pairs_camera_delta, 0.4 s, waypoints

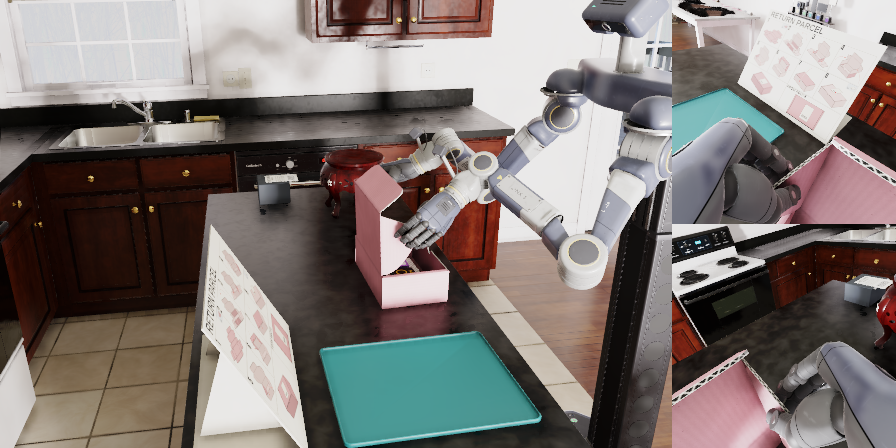R 102 -72 1675, -51 84 -18, -68 -27 68, 0, tips 18 37 124, 21 54 125, 4 50 124, -12 54 121, -27 49 109. L 151 24 1434, -64 57 51, 37 -35 86, 0, tips 17 -38 124, 22 -52 126, 5 -50 124, -12 -54 121, -27 -49 110. Base. Camera 750, -2 -93 -37

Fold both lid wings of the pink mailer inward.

R: position x=+9 y=+15 z=-19 rotation rx=+0.3 ry=-0.1 rz=+1.8 thumb thumb_x=-3 thumb_y=+9 thumb_z=-3 index index_x=+0 index_y=-9 index_z=-3 middle middle_x=+0 middle_y=-3 middle_z=-1 ring ring_x=+0 ring_y=+0 ring_z=+0 little little_x=+0 little_y=+1 little_z=+0 | L: position x=+0 y=-4 z=+23 rotation rx=-0.7 ry=-0.8 rz=+1.5 thumb thumb_x=-1 thumb_y=-11 thumb_z=-4 index index_x=-2 index_y=+11 index_z=-4 middle middle_x=+0 middle_y=+2 middle_z=-1 ring ring_x=+0 ring_y=+0 ring_z=+0 little little_x=+0 little_y=+0 little_z=+0 | base forward=+0 left=+0 turn_left=+0.0
